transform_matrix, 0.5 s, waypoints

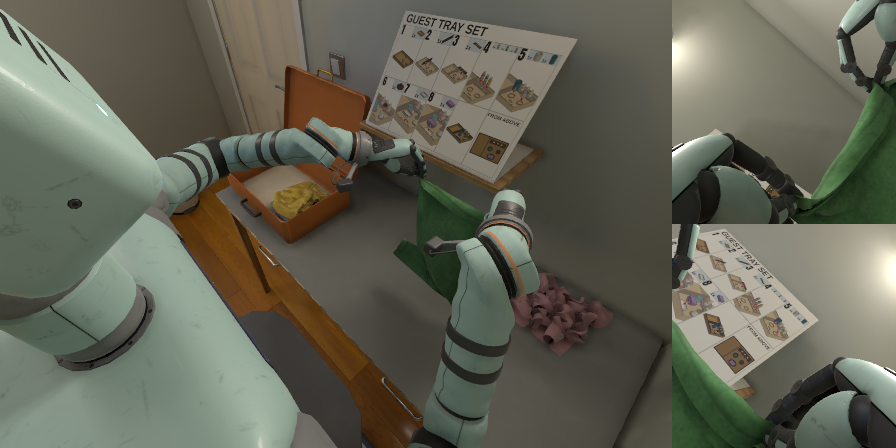R 489 -95 452, 55 15 -82, 79 22 57, 0, tips 13 38 102, 19 46 104, 7 46 104. L 492 79 450, 47 -33 -82, -67 47 -57, 0, tips 13 -45 100, 18 -50 106, 4 -35 99. Base. Camera 62 -204 836, 42 55 -72, 75 -66 -7
right matrix: -0.264 0.790 0.554 0.489 0.965 0.215 0.152 -0.095 0.001 0.574 -0.819 0.452; gripper: 0.000; thumb: 0.013 0.038 0.102; index: 0.019 0.046 0.104; middle: 0.007 0.046 0.104
left matrix: -0.572 -0.674 0.468 0.492 -0.821 0.469 -0.327 0.079 0.001 -0.571 -0.821 0.450; gripper: 0.000; thumb: 0.013 -0.045 0.100; index: 0.018 -0.050 0.106; middle: 0.004 -0.035 0.099
base: 0.000 0.000 0.000

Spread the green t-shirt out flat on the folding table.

right matrix: -0.263 0.789 0.555 0.489 0.965 0.215 0.151 -0.096 0.000 0.575 -0.818 0.452; thumb: 0.018 0.067 0.082; index: 0.016 0.023 0.091; middle: 0.004 0.036 0.098
left matrix: -0.571 -0.675 0.468 0.492 -0.821 0.468 -0.326 0.080 0.001 -0.571 -0.821 0.450; thumb: 0.018 -0.070 0.082; index: 0.016 -0.021 0.091; middle: 0.004 -0.034 0.099
